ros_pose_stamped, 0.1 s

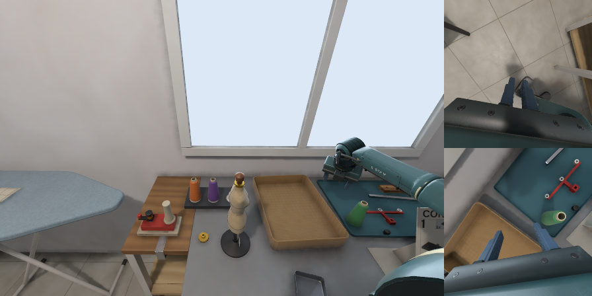R 476 -635 970, 20 -33 -92, -85 -53 1, 64. L 61 353 487, 22 -1 -98, 49 -86 12, 15. Base. Camera 114 -29 1450, 81 -28 -51, -33 -95 0
right_pose: {position: {x: 0.4755, y: -0.6350, z: 0.9703}, orientation: {x: 0.859, y: -0.472, z: 0.170, w: 0.100}}
right_gripper: {position: 0.0640}
left_pose: {position: {x: 0.0606, y: 0.3531, z: 0.4867}, orientation: {x: 0.960, y: 0.259, z: 0.103, w: 0.034}}
left_gripper: {position: 0.0150}
base: {forward: 0.0000, left: 0.0000, turn_left: 0.000}

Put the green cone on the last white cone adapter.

right_pose: {position: {x: 0.4735, y: -0.6364, z: 0.9698}, orientation: {x: 0.854, y: -0.481, z: 0.169, w: 0.102}}
base: {forward: 0.0001, left: 0.0001, turn_left: 0.000}
